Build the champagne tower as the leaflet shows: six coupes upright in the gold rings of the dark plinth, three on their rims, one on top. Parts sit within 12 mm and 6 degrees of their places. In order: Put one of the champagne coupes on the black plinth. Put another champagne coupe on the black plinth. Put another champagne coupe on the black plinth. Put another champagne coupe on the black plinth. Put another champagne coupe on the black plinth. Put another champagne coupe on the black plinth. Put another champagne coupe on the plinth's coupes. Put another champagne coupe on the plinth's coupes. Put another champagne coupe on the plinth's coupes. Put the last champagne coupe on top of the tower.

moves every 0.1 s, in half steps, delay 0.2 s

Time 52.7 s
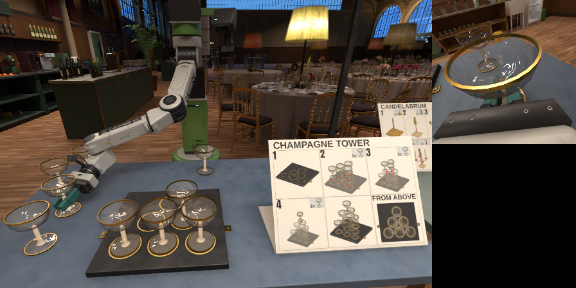C522 R373616387474535410404500527015e456553466

R508448499
R522446500500498500500
R545454499500494500500
R568468498500490500500
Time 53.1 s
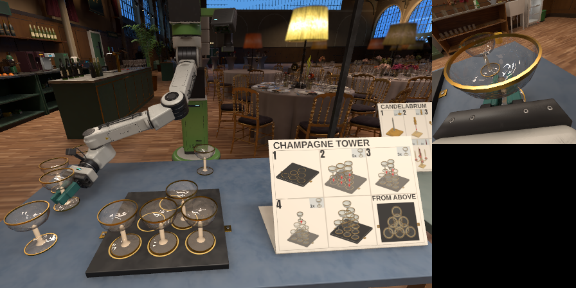C522 R375607387475535410404500527015e461548463

R591482500500488500500
R605490499500486500500
R611496498500486500500
R612498500500486500500
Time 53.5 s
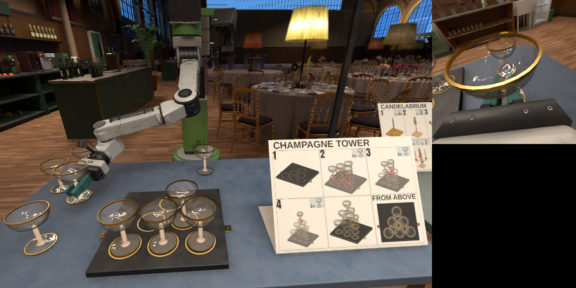C522 R392603387482535408402500519015e476547463

R612498500500486500500
R612498500500484500500
R612500500498484501500e570492524
R610500501498486501500
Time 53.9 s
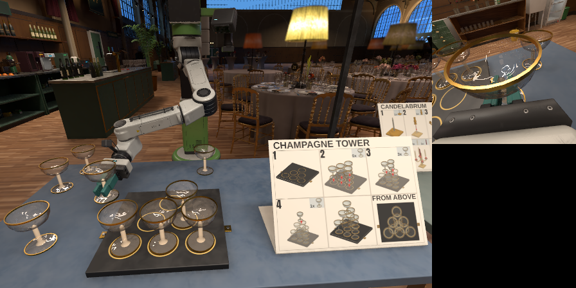C522 R416603387491535407400499509015e493546467

R608498500500486500500
R601500500502486499500
R586500500500488500500
R571500500500490500500
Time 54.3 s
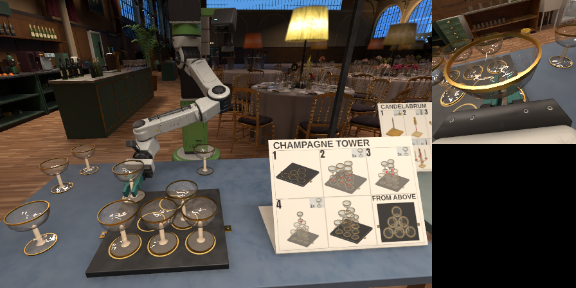C522 R438603387501535406400499499015e507544473

R552498501
R537498500499496498500
R520498501
R507500501500498500500
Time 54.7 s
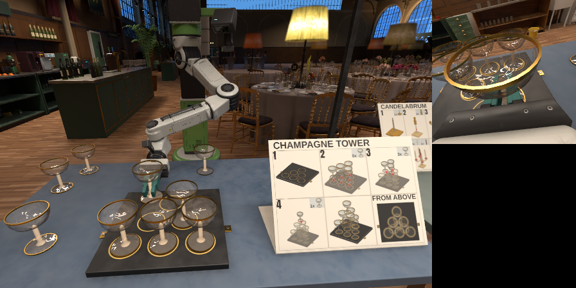C522 R450603387505534406400500494015e513543476

hold
hold
hold
R501502482
R502506462
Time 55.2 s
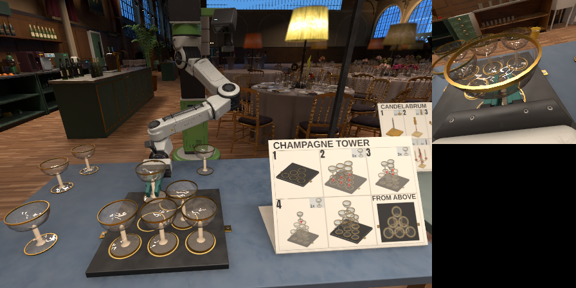C522 R451603387506534406400499493015e514543477

R504508451
R503508449
R504508451
R503510458
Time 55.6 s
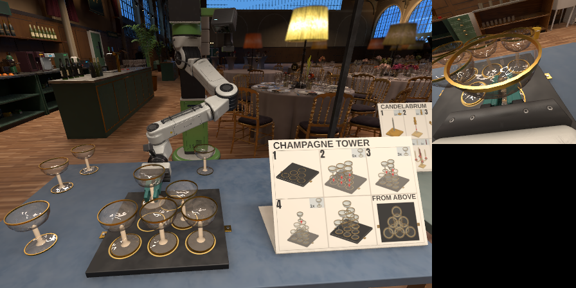C522 R452604379507534406400500493015e509543474

R502514467
R501520476
R501522487
R500520494
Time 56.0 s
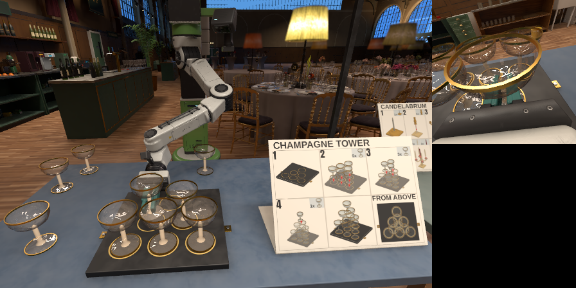C522 R452607371506534406400500493015e504544471

R500516500
R500510500500500500516
R500504500
hold
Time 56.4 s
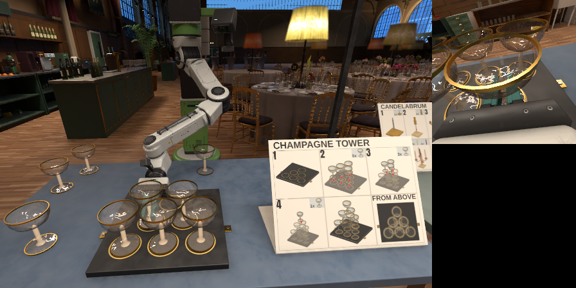C522 R452612370506534406400499493015e503546471

hold
hold
hold
hold
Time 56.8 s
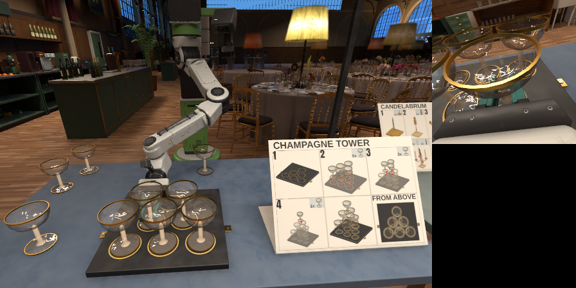C522 R452612369506534406400499493031e502546471

hold
R499492518500500500514
R498486538
R497476564
R493470580
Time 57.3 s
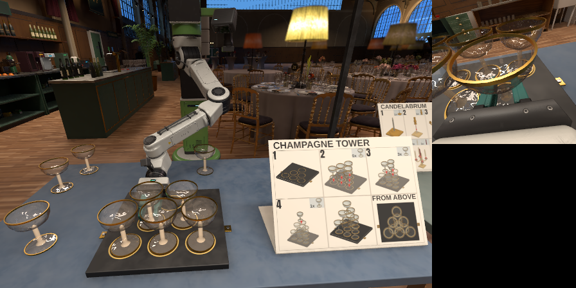C522 R452611373506534406400499493031e505546473

R490466594
R484468599500504500500
R464476598500512500500
R444486596500520500500
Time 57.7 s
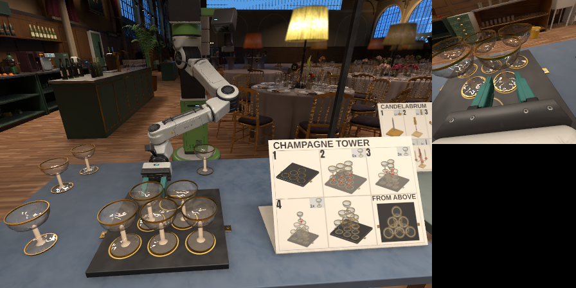C522 R450604392505534406400499494045e515545479

R424496591500526500500
R418502587499530498500
R411506585497534499500
R411506583498534501500
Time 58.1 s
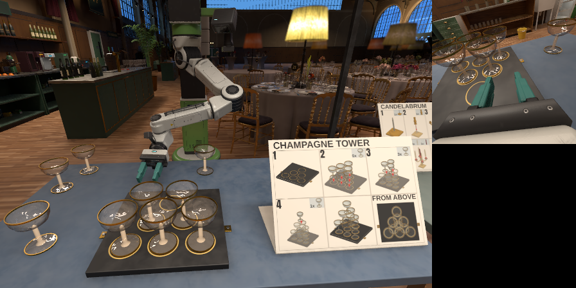C522 R436603411489535407401500512045e518546481

R411506583500534500500
R411508583500534500500
R411508583500534500500
R411508583500534500500
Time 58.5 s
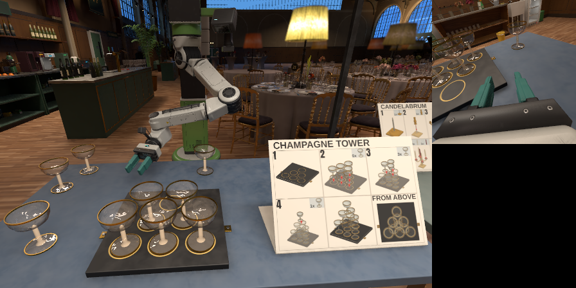C522 R418604429466534412407500536045e514548480

R409506586500536500500
R411506585500536500500
R411506585500534500500
R411508583500534500500
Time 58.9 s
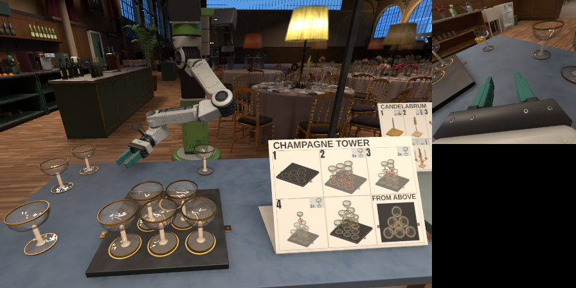C522 R399606447446534423418500558045e507550476

R408508578502534499500
R412506570500532500500
R419504556500526500500
R431504543500520500500
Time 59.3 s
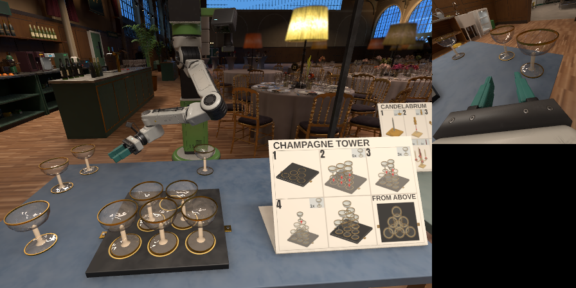C522 R380607463429534438434500575045e495553472

R447504528500514500500
R462502517500510500500
R480500508
hold
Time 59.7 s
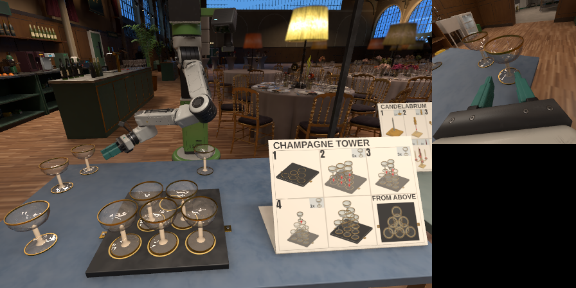C522 R369608470423534446443501582045e485555470

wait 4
R502500499
hold
hold
hold
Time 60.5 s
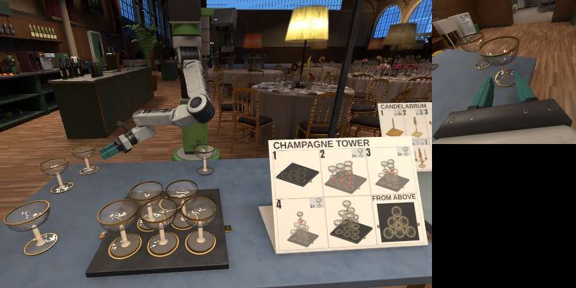C522 R368608470422534447444501583045e485554469

R486504491
R471510481
R457518472501502502500
R452520467
